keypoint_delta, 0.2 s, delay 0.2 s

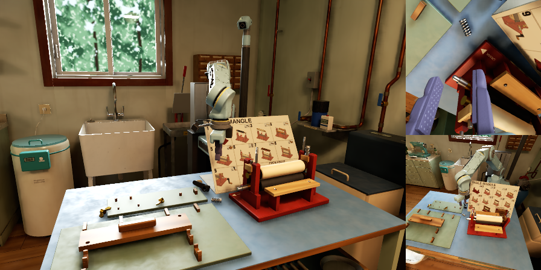R 61 272 863, 1 100 1, 20 -1 98, 36. Base. Camera 454, 0 23 97, 100 -1 0

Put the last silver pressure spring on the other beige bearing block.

R490597499509499499495500501 B500500500
